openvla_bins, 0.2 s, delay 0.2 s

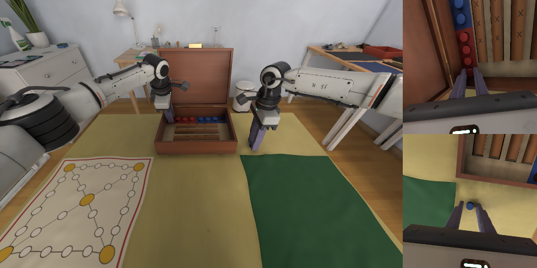R 198 35 579, 0 75 67, -1 -67 75, 36. L -136 -75 678, 0 49 87, 1 87 -49, 20. Base. Head 0 42. Camera 432, 0 -74 -67

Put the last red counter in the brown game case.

128 128 128 128 128 128 72 128 128 128 129 127 127 0 128 128 128 128 128
